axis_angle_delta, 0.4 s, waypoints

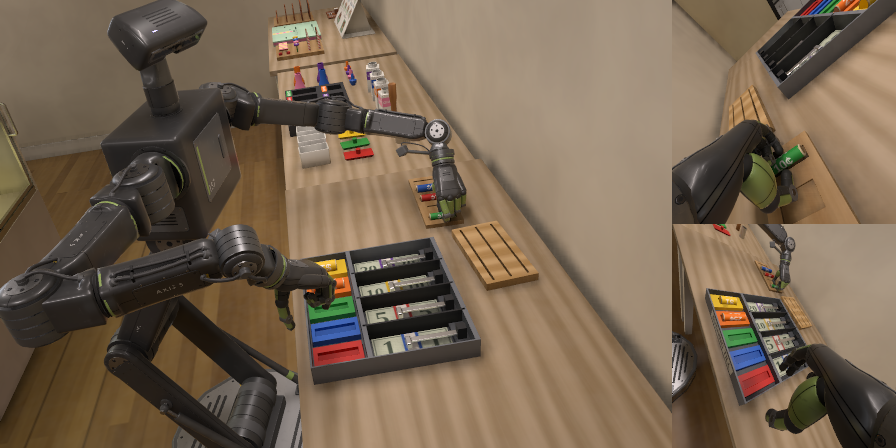R 353 -343 181, 1 0 -100, 63 78 0, 59, tips 15 10 124, 24 84 125, 7 84 126, -10 40 66, -21 39 59. L 592 224 9, 0 0 -100, -22 98 0, 13, tips 17 -27 107, 17 -67 108, 6 -43 75, -10 -40 66, -21 -39 60. Base. Camera 598 -1096 847, -19 83 -53, 98 14 -12

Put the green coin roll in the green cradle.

right position: 0.0 0.0 0.0; gripper: 5.8; thumb: 0.0 0.0 0.0; index: 0.0 0.0 0.0; middle: 0.0 0.0 0.0; ring: 0.0 0.0 0.0; little: 0.0 0.0 0.0
left position: -0.1 0.0 0.0; gripper: 0.6; thumb: 0.1 -0.5 0.0; index: 0.1 0.5 0.0; middle: 0.0 0.0 0.0; ring: 0.0 0.0 0.0; little: 0.0 0.0 0.0
base: 0.0 0.0 0.0
